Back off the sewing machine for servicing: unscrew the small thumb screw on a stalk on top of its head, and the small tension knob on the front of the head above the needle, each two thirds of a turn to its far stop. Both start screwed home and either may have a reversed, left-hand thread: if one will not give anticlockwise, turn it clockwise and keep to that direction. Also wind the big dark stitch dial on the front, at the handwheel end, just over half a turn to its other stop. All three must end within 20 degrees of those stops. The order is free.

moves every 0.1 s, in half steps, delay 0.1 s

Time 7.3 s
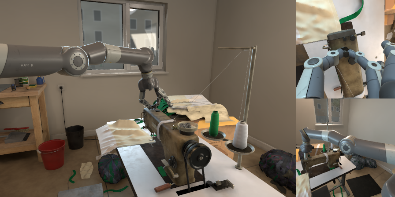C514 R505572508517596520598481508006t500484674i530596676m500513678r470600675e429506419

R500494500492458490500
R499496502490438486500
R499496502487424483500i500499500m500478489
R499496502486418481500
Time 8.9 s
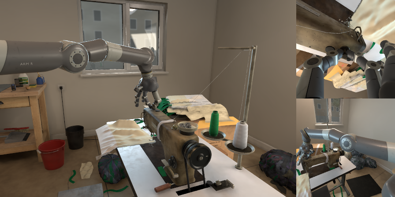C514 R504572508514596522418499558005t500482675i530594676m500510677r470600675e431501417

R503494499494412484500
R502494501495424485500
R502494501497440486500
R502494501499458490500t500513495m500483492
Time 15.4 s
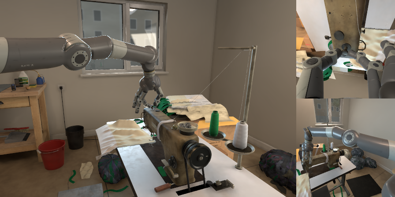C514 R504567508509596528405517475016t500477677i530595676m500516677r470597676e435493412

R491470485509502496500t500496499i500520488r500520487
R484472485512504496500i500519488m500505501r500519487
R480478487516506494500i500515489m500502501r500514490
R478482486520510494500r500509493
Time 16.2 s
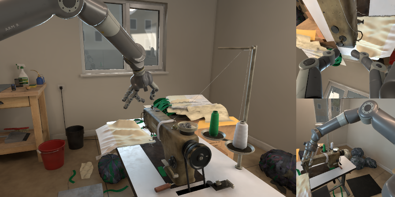C514 R496559502524582552405530497028t500473676i530624657m500524678r470624657e436457390

R471504489528516494500t500501500
R472508492528516494500
R472510492529516495500
R472514492529518495500
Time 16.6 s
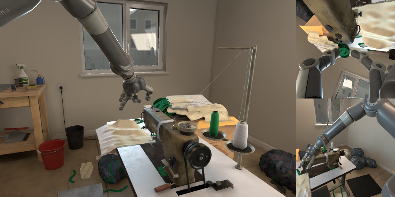C514 R490561500534569564407532516027t500474676i530624657m500524678r470624657e428449392

R472514492531522496500
R469518492531524496500
R470524491533528497500
R470532491534532498500
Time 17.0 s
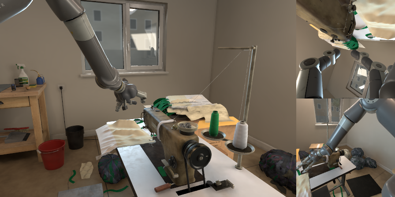C514 R484565498548552571412526540027t500474676i530624657m500524678r470624657e419448402

R469536492534534498500
R469544492535536501500
R470552495537538502500
R473558497539538501500
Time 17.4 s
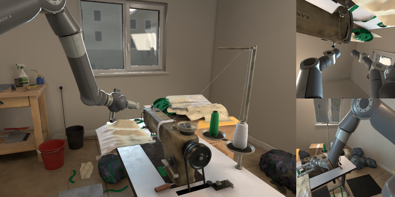C514 R478573496566534567427510567027t500474676i530624657m500524678r470624657e418460412

R479566499540540500500e517612551
R487576501543538499500e499630561
R495586504547538497500e462642575
R502582508546532494500e453650567
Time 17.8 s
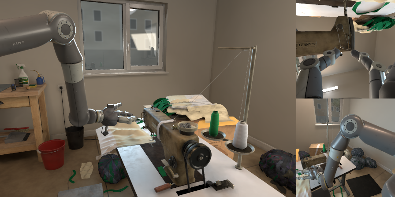C514 R476589495584514553450484585027t500474676i530624657m500524678r470624657e416486426

R513574513542526493500
R529558514532518494500
R539542513516512494500
R536524514506506494500
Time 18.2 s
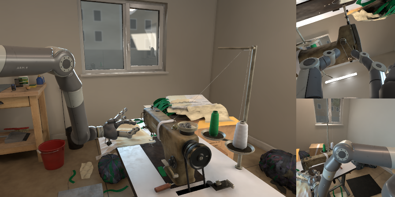C514 R482601498591499541461466586027t500474676i530624657m500524678r470624657e412511430

R530512512
R522504509500500500500
hold
hold
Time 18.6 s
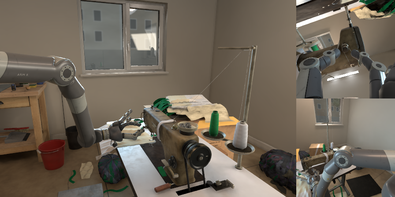C514 R486603500592498540462466586027t500474676i530624657m500524678r470624657e413516430

R500500500
hold
hold
R513500506t500504500m500496500
R525500509m500495500
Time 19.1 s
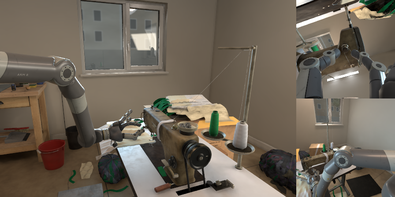C514 R487603500592498540462466586027t500474676i530624657m500524678r470624657e413516430

R523500508t500504500m500495500
R514500504t500504500m500495500
R506500502t500504500m500495500
Rt500504500m500495500
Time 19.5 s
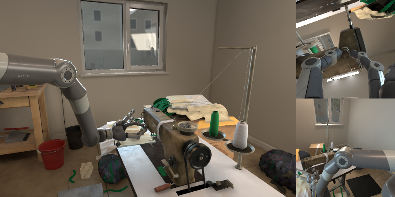C514 R491603502592498540462466586016t500479676i530624657m500518678r470624657e414518429

Rt500501500m500499499
Rt500507497i500497503m500488495r500497503
Rt500514494i500494505m500477489r500493506
Rt500520491i500493506m500469484r500493506
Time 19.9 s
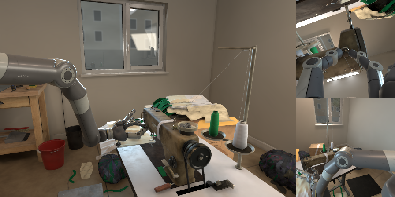C514 R491603502592498540462466586012t500481675i530623658m500516678r470623658e414518429

Ri500492506m500471485r500492506
Ri500492506r500492506
R498500499i500492506m500471486r500492506
R510498499i500492505r500492505
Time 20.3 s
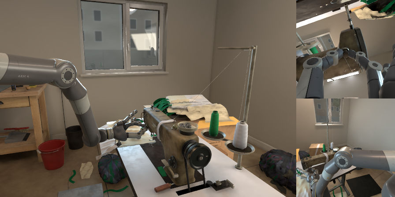C514 R492603502592498540462466586009t500482675i530614665m500514677r470613666e414518429

R521496501498500499500i500492505r500492505
R522496500487500494500i500492505m500472486r500493504
R521496501475500491500i500492505r500493504
R521496501470502491500i500492504r500494503
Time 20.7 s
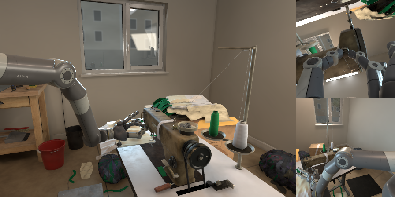C514 R492603502591498541460473588008t500483674i530605671m500514676r470604672e413517429

R521496501473502490500i500493503r500495503
R521496501483502494500
Ri500496502r500497501
hold
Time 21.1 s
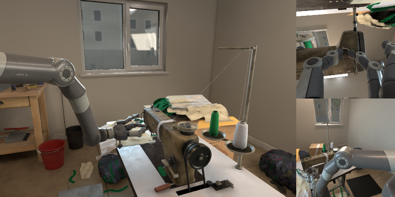C514 R492603502591500541459489591008t500483674i530597675m500514676r470599675e412516430

hold
R519496500518502505500r500498501
R519496500539502513500
R519496500561502520500
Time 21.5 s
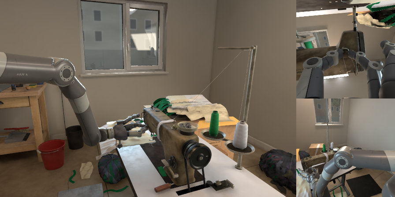C514 R492603502591499541460479589008t500483674i530594676m500514676r470596676e413517429

R519496500578502526500
R519496500588502530500
R519496500591502532500e523524482
R519496500594502531500e527528477
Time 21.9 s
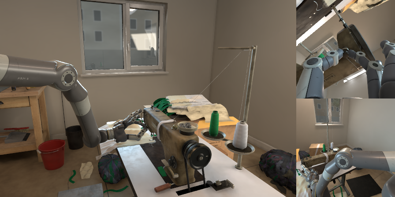C514 R492603502592495538471426561008t500483674i530594677m500514676r470595676e417522427

R519496500594502531500e523528479
R520498498593500533500e517518485
R520498498591500532500e516518486
R519498500593502533500
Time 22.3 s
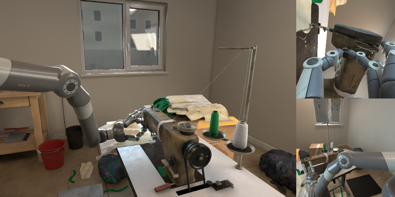C514 R492603502594493535494400498008t500483674i530594677m500514676r470595676e420526423

R519498500593502533500
R519498500593500533500
R519498500594500531500
R519498500593502533500
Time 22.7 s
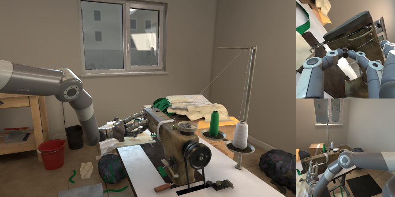C514 R492602502595495530516426435008t500483674i530594677m500514676r470595676e423529420

R519498500591502532500
R519498500588500530500
R519498500580500527500
R519498500564500522500
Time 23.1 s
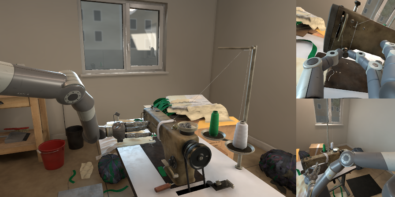C514 R492602502596499527527487405008t500483674i530594677m500513676r470595676e427530417

R519500500547500516500
R519500500525500509500
R519498500510500504500
hold
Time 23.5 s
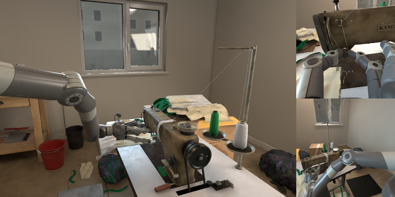C514 R492602502596501527527516405008t500483674i530594677m500513676r470595676e429530415

hold
R512500500t500509496m500485494
R506502499t500499500m500499500
R498502499t500499500m500501500
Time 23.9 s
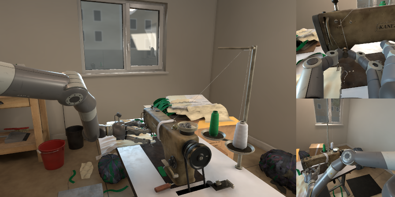C514 R492603502596501527527517405009t500481674i530594677m500514676r470595676e429530415

R494502498498500499500t500498500m500503500
R494502498483500494500t500497500m500503500
R497502498463500488500t500496500i500509496m500506500r500508496
R496500500441500481500t500495500i500519490m500507501r500517491
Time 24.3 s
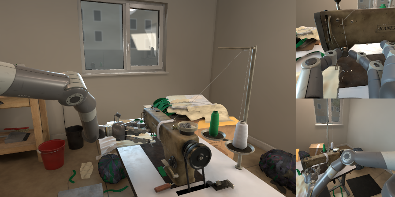C514 R491603501596500527527502404017t500477675i530596676m500518677r470596676e428530416

R497498501426500475500t500495501i500519489r500517490
R501498498418500472500t500498501i500515490r500516490
R501500498417500471500i500512491m500502501r500512491
R500500500420500473500i500510492r500511491
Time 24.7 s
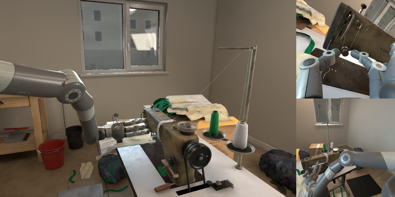C514 R491603501596496529521442421026t500474676i530617663m500523678r470617664e424529420

R500500500428502476500i500507494r500507494
R500498500442502480500r500505496
R501500498456500487500i500503497
R500500500478500493500
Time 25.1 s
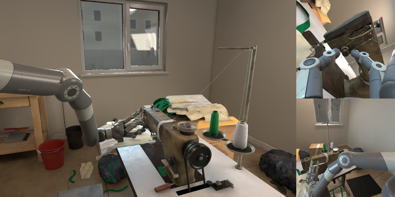C514 R491603502595494531508411456027t500474676i530622660m500524678r470625657e421527422

Ri500504496
R500500500500500500500
hold
Rt500504500i500503497m500496500
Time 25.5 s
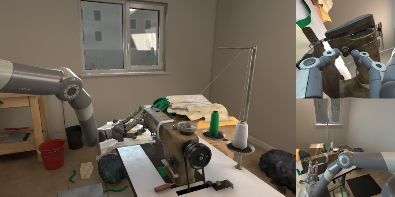C514 R491603502595493531507409458027t500474676i530622660m500524678r470624658e421527422

Rt500505500m500495500
Rt500505500m500495500
Rt500505500m500495500
Rt500505500m500495500
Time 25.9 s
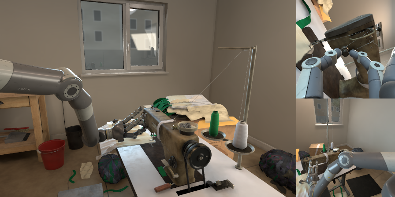C514 R491603502595493531507409458017t500479676i530621660m500519678r470624658e421527422

Rt500502500m500495500
Rm500499500
Rt500508497i500502498m500488495r500499500
Rt500516493i500498501m500477489r500496503
Rt500521490i500495504m500469484r500493506
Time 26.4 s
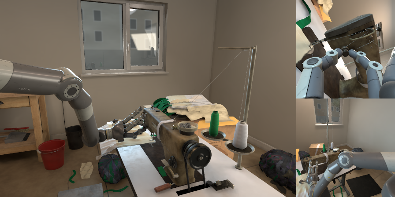C514 R491603502595493531507409458012t500481676i530620661m500516678r470621660e421527422

Ri500493505m500471485r500493505
Rt500520491i500495504m500471485r500494504
Ri500497502r500495504
Ri500499500r500492505
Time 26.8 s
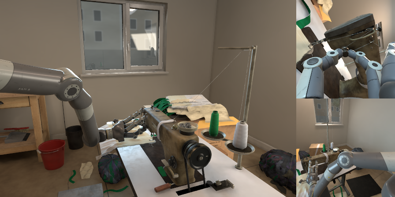C514 R492603502595493531507409458009t500482675i530609670m500514677r470611668e421527422

Rr500492505
R497500498i500501499r500495503
R509498501r500496502
R521496501503500502500
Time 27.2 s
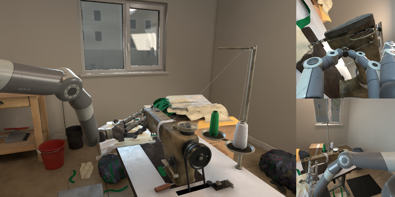C514 R492603502595493531507409458008t500483675i530603673m500514677r470604672e421528422

R521496501519500507500r500496502
R519496503537500512500r500496502
R518496502558500520500
R521496501576500527500
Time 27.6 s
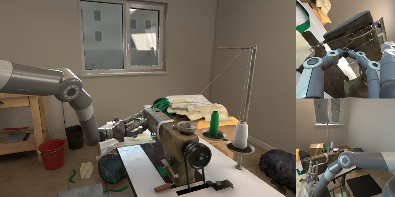C514 R492603502595494530514420441008t500483675i530603673m500514676r470600674e422528421

R521496501585502530500r500497501
R521496501588502530500
R521496501583500526500
R519496500577500525500r500498501
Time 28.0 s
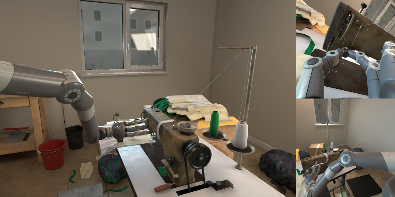C514 R492603502596498527526473407008t500483675i530603673m500514676r470596676e426530418

R519496500560500521500
R519496500544500516500
R521496501526500507500
hold
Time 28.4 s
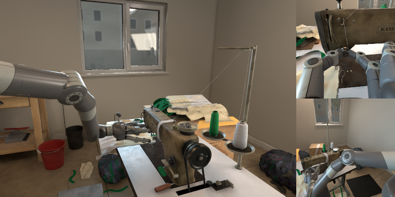C514 R492603502596502527527515405008t500483675i530603673m500514676r470595676e429530416

hold
R513496499t500515494i500504497m500478490
R507496497t500505498i500502499m500492497
R499496497t500499500i500501500m500501500
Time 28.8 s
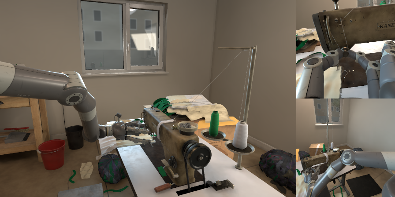C514 R492603502596501527527516405008t500483675i530602674m500514676r470595677e429530416

R493498493t500498500m500502500
R476498478t500497500m500503500
R460500458501502498500t500498499i500499500m500503499
R460502432502502497500t500498499i500511493m500506501r500515492e535502463
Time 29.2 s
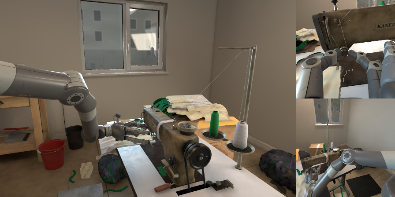C514 R488603499596501527527517405017t500477676i530603673m500516677r470595677e431529414

R471502411503502495500i500514491m500506501r500520488e548504447
R489504394505502496500i500513491m500505501r500521487
R501504387505502496500i500508494m500503501r500516489
R509504385503502495500i500508493m500502501r500511491
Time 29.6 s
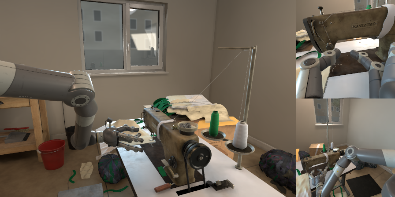C514 R484603479596498527526519405025t500475675i530615665m500522677r470615665e443528400

R515504384503502495500i500507494r500507494
R522506386505502496500
R527506387505502496500i500505496e536504421
R533506388503502495500i500505496e531500425
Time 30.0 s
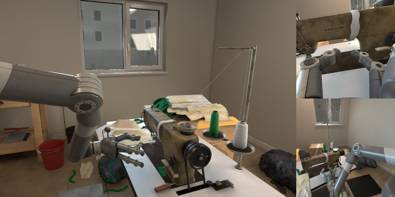C514 R488604454596496526526521406026t500474675i530621661m500524678r470624657e453529383

R537506393503502495500e526498429
R541508398505502496500e521498433
R546508406505502496500e518492442
R547508418i500502498e512490458
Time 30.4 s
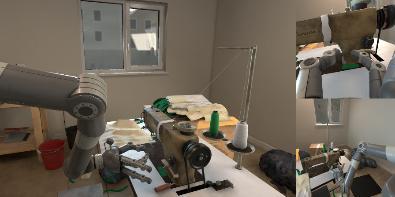C514 R496606431596492525526523406026t500474675i530623659m500524678r470624657e458527369

R548508436502502497500e509492468
R548508455502502497500e505496482
R545508470502502497500e501496498
R537506486i500503497
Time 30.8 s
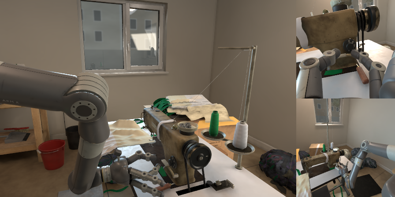C514 R507607418596489525527524407026t500474675i530623659m500524678r470624657e459525365

R527506498
R513502501
R503500502500500500500
hold
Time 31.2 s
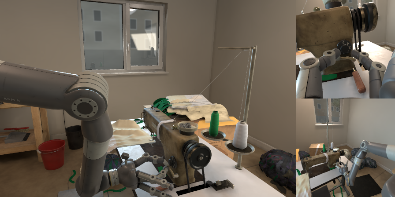C514 R512608418596489524526524407026t500474675i530622659m500524678r470624657e459525366

hold
R504498500t500503501i500502498m500495500
R510498504t500504501
R514498504t500504500m500495500
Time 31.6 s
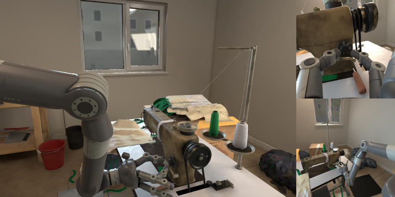C514 R513608418596488524526524407022t500476676i530622660m500521678r470624657e459525366

R514498504t500505500m500495500
R515498502t500503499m500496499
R515500502t500509497i500501499m500487495r500496504
R514500504t500502499i500503497m500497499r500500499
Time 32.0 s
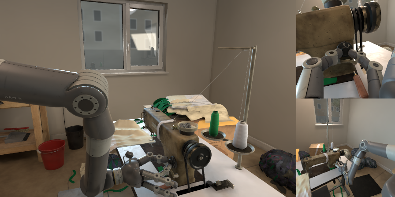C514 R516608419596488524527524407012t500481675i530621660m500515677r470624658e459524368

R514500504497500498500t500504499i500501499m500494498r500497502
R514500504481500493500i500500499r500496503
R512500503459500486500i500499500e493488533
R512500503436500478500r500496503e487486554
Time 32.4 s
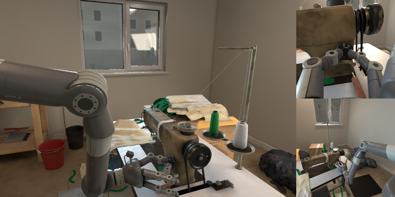C514 R517608419596487526528508404011t500481675i530617664m500515677r470620661e458523371

R512500503418500472500r500496503e484486559
R513500501409502468500e479484567
R513498501405502466500i500505496r500498502
R513498501404500468500
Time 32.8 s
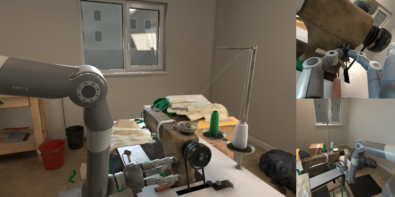C514 R517608419592484536521441422011t500481675i530614666m500516677r470616664e454521384

R513498501404500468500
R512496503405502466500e462480575
R514496504405502466500e456482576
R514496504404502468500e448484578
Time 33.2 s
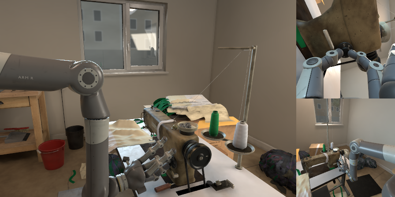C514 R517608419588491546499402481011t500482675i530616664m500516677r470615664e446517399

R514494504404502468500
R513494506405502466500
R513496506405500466500
R512494507404500468500
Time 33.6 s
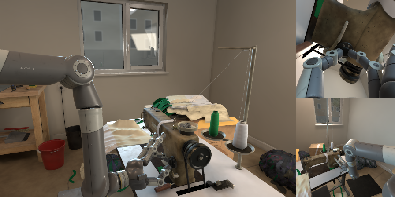C514 R517608419587502549474417549011t500482675i530616664m500516677r470615664e434515414

R512496507404502468500
R512496507405502466500
R511496509407502467500
R512498510411502469500
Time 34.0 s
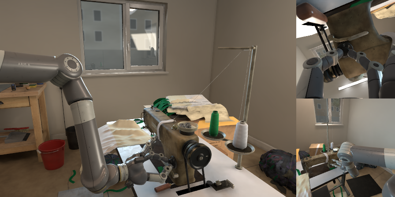C514 R517607419589512543460478589011t500481675i530616664m500516677r470615665e418515426

R514498509418502472500
R512498507434500477500
R512498507452500482500
R512498507476500489500
